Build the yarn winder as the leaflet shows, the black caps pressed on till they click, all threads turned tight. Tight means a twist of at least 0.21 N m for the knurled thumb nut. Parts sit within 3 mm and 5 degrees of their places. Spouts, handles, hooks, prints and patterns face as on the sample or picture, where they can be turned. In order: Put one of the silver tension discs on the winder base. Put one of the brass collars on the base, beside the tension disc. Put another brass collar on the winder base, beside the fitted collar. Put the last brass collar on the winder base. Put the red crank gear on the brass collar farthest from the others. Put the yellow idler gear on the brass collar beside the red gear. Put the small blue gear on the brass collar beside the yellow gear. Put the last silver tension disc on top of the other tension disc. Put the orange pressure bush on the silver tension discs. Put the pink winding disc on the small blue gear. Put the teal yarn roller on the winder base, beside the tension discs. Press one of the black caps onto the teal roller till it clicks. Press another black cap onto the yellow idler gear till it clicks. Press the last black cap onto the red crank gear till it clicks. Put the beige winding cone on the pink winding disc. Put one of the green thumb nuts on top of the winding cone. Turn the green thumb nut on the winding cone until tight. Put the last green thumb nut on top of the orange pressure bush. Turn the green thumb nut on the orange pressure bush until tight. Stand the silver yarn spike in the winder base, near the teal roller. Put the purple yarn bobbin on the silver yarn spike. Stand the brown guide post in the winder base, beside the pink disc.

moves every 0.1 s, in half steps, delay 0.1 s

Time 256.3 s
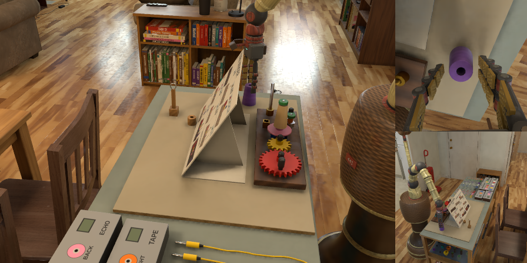C533 R554668596500600500480500598064e610520555

hold
hold
R503496499500500500476
hold
hold
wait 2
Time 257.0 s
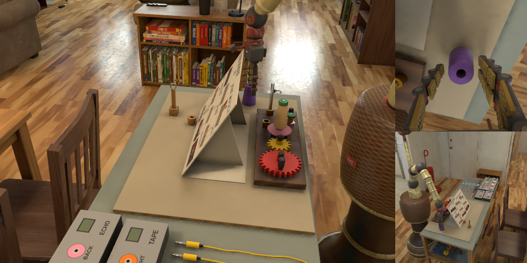C533 R554669596500600500480500598063e610520555

hold
hold
hold
hold
hold
